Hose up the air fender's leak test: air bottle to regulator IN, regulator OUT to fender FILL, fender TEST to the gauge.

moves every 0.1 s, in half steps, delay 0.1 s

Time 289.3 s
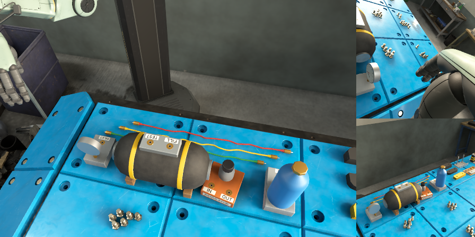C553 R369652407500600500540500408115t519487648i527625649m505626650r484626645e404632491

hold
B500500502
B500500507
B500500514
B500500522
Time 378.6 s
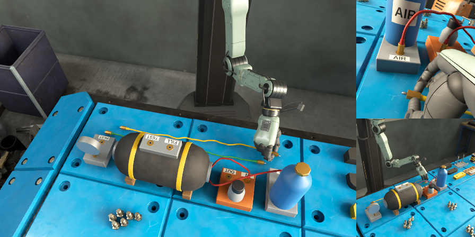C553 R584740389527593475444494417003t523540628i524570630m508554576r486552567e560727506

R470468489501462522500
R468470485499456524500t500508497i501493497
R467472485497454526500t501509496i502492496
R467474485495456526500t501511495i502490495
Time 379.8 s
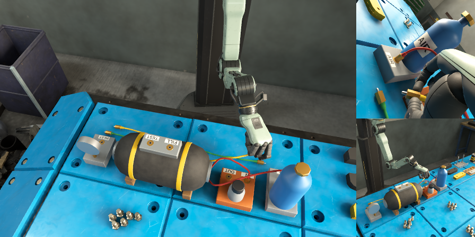C553 R561724380489594467544475414002t523540628i526570631m508554576r486552567e551724495

R466490487479464533500
R468490487477466533500
R466492487475468533500
R466494487473470533500
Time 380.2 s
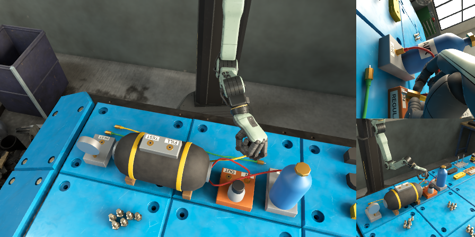C553 R553722376478582447572477434002t523540628i526570631m508554576r486552567e548724496

R466496487471474535500
R466498487471476535500
R468502487471476535500
R466506487471480535500
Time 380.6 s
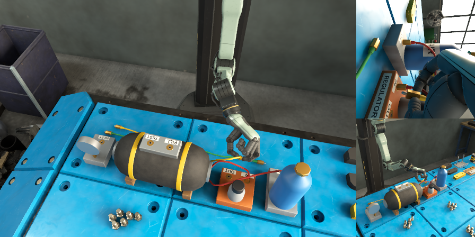C553 R545720372472561426588486455002t523540628i526570631m508554576r486552567e546725500

R469508483475484531500
R473510475479488523500
R479512471487492516500
R485514469494496508500t502511495i500490495
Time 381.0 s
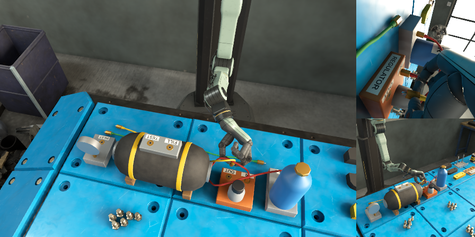C553 R539721367470541414594498466002t523540628i526570631m508554576r486552567e544726502

R491510476t502507497i499494497
R494506486
hold
Ri501493497
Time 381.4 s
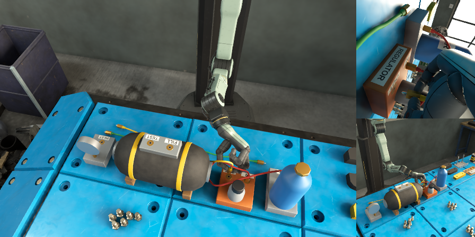C553 R537723362470539413595499468003t524540628i524570631m508554576r486552567e543725499

R500500500
hold
hold
R500506496500500496500
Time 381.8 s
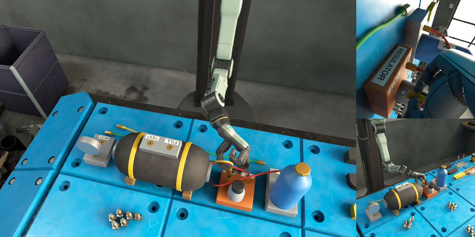C553 R537723362470539413595499468003t524540628i524570631m508554576r486552567e543725499

R498512494500500490500
R498514492498500488500
R500514494498500490500
R500514498
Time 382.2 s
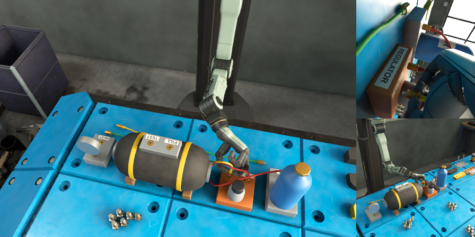C553 R537726361473541413594493468003t524540628i524570631m508554576r486552567e542725499

R500512500
R500510500
R500508500
Rt500508497
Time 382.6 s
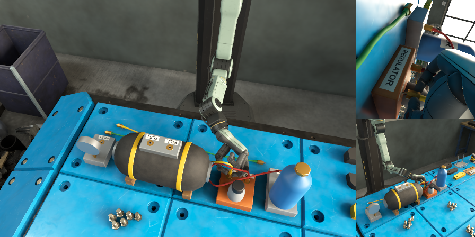C553 R537728361473541413594492467003t524540628i524570631m508554576r486552567e542725499

Rt501509496i502491495
Rt501510496i502489495
Rt501512495i502488494
Rt502513494i503487493
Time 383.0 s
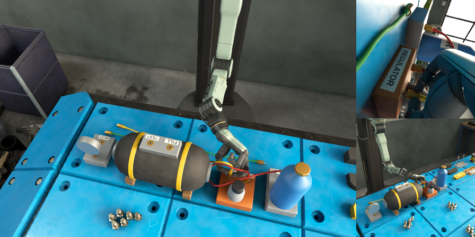C553 R537728361473541413594492467003t524540628i524570631m508554576r486552567e542725499

Rt502517491i503483490
R498506500t503525486i505476485m500500501
R498510500t504526485i503476484
R496512502500500498500t505527484i500475483
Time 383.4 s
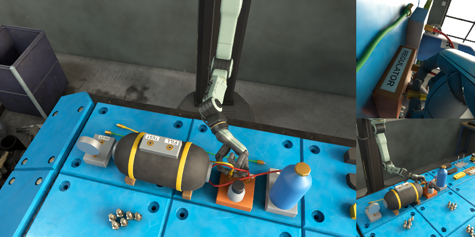C553 R537728361473541413594492468002t522541628i528569630m508554576r486552567e542725499

R498512502500498498500i504475484m500500499
R498514500500482498500i505476485
R498516498500466498500
R496516498500460498500
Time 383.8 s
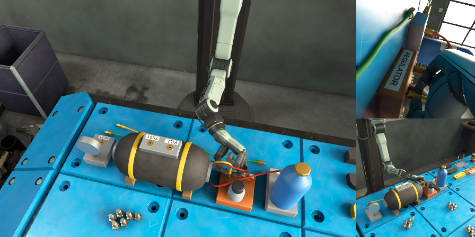C553 R537729361482540410597490476001t521541628i524570630m508554576r486552567e541724499

R496516498502464498500
R498518498502492498500
R502520498502524498500
R502520498502538500500
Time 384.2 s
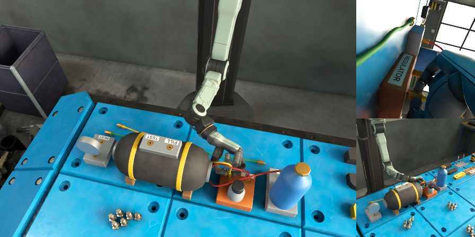C553 R537729361494540409599489489001t521542628i525570630m508554575r486552567e536721493

R502520498500536500500t505525485i505474483
R500522498500508500500
R498522498502476500500
R494522496502460498500
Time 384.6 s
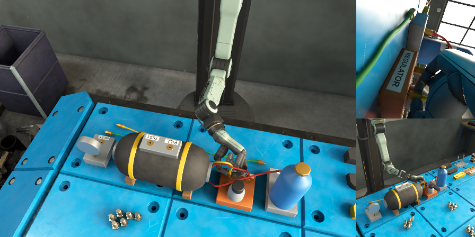C553 R537730361482540410596489476001t520542628i525570631m508554575r486552567e541724499

R496522496500464498500
R498520496500500500500
R500516498502538500500
R502514498502548500500
